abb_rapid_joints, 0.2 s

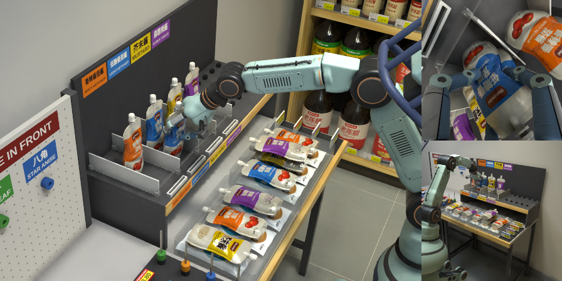R joints -11 16 79 -6 35 6, 662 118 271, 61 9 -79, 78 12 61, 41, tips 0 -28 145, 26 15 146, -25 14 146. Torso joints 118. Base. Camera 8 1260 1214, 34 -72 -60, -89 -46 4
MoveAbsJ [-11.3,16.3,78.9,-6.5,35.1,5.6], vmax, fine, tool0;
g_MoveTo 41.5;
Set_thumb [0.0,-28.2,145.5];
Set_index [25.8,14.9,145.9];
Set_middle [-24.5,13.9,145.5];
Set_torso [117.9];
Set_base [0.0,0.0,0.0];

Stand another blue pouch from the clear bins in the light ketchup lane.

g_MoveTo 25.0;
Set_thumb [0.0,-24.6,144.8];
Set_index [21.4,12.4,144.9];
Set_middle [-20.0,11.2,144.5];
Set_base [0.3,0.0,0.0];
